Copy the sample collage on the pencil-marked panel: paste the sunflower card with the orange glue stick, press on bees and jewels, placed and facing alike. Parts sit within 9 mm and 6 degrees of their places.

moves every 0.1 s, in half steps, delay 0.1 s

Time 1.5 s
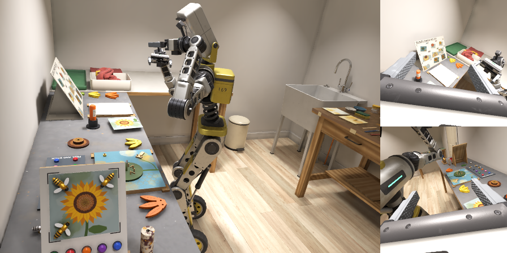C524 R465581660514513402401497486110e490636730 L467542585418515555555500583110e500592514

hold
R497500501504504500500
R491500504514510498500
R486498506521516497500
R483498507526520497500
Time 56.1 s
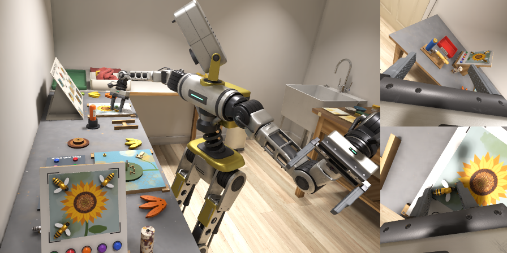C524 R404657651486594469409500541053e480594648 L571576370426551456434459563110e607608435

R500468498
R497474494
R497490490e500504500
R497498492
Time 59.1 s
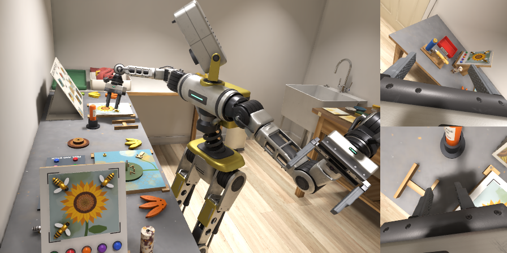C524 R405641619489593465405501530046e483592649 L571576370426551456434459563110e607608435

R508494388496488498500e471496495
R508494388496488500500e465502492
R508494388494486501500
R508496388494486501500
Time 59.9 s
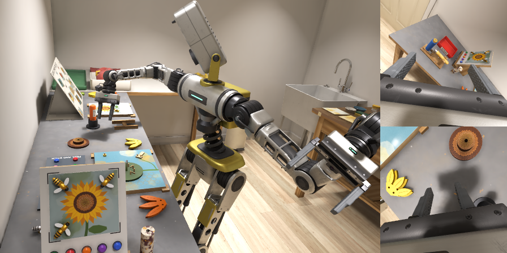C524 R409639570497591458401502512046e464587644 L571576370426551456434459563110e607608435

R508500388496486500500
R508502388496486500500
R508504388496488500500
R508504390496488500500e430476429
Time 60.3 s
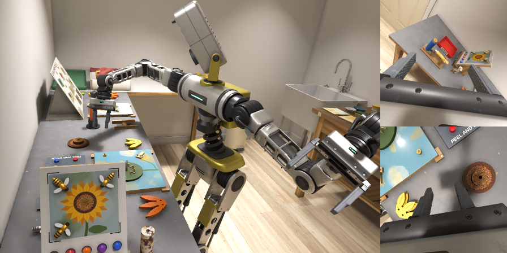C524 R411640546501590456400502501046e448582634 L571576370426551456434459563110e607608435

R506502391494488501500e433474421
R506504389494488501500
R508506388496488500500
R508506388496488500500
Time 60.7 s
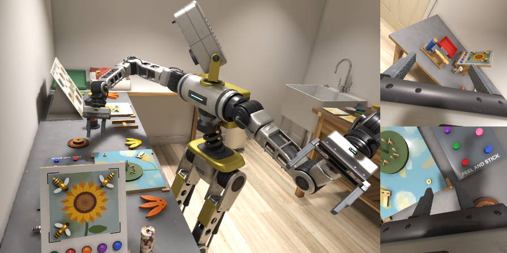C524 R412641522505589454400502492046e432577617 L571576370426551456434459563110e607608435

R508508390496488500500
R508508390496488500500
R508510390496486500500e473502394
R508510390496486500500e483504395
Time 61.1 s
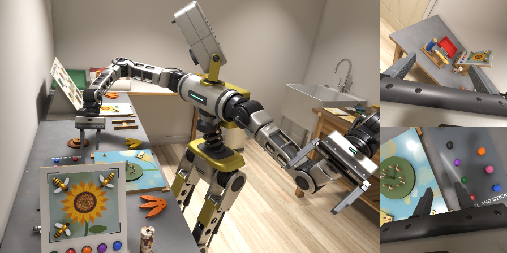C524 R414643498510588453401502483046e423576595 L571576370426551456434459563110e607608435

R508512390496488500500e491508396
R506512391496488500500
R506510389494488501500
R508516390496488500500
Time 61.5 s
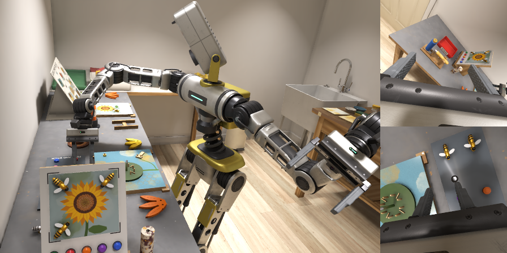C524 R416645474515586452404501473046e421578572 L571576370426551456434459563110e607608435

R509514392496488500500
R506514405496490500500
R504512423496492502500
R501506458
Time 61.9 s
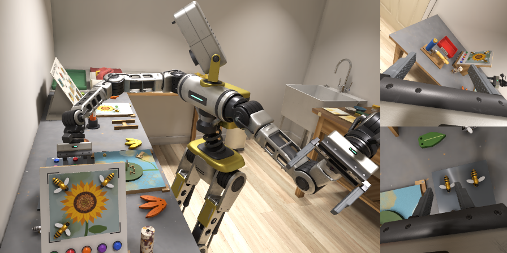C524 R417648452519585451406501465046e426585549 L571576370426551456434459563110e607608435

R499502486
R496500500500500500500
hold
hold
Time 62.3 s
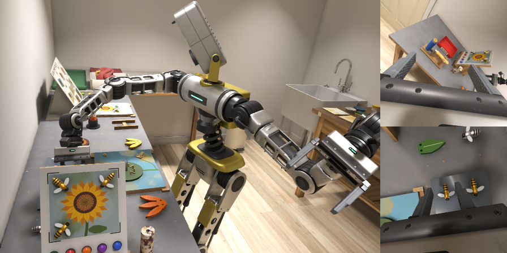C524 R417648448519585451407500464046e428587543 L571576370426551456434459563110e607608435

R503524494500502500484
R503548488500504500500
R504552485500504500500
R503538490
